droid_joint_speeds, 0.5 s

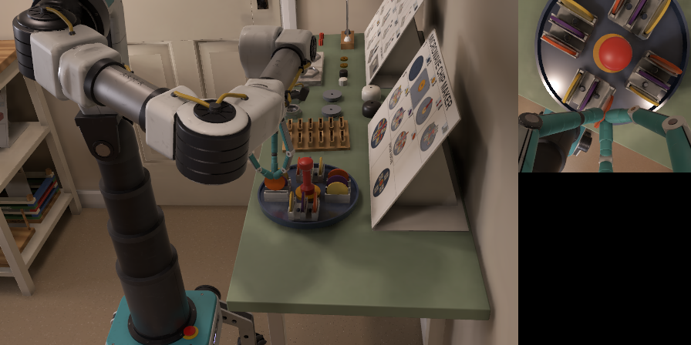R joints 79 40 -89 119 -101 88 -7, 369 -74 949, 0 1 -100, -7 -100 -1, 1, tips 0 -8 200, 5 4 199, -5 5 199. Torso joints 430. Base. Camera 498 -1119 1680, -12 81 -57, 99 9 -9

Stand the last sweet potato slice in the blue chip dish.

[-0.07, 0.01, -0.03, -0.03, -0.07, -0.06, -0.02, 1.00, 0.000, 0.000, 0.000, 0.000, 0.000, 0.000, 0.000, 0.000, 0.000, 0.000, 0.000, 0.000, 0.000]
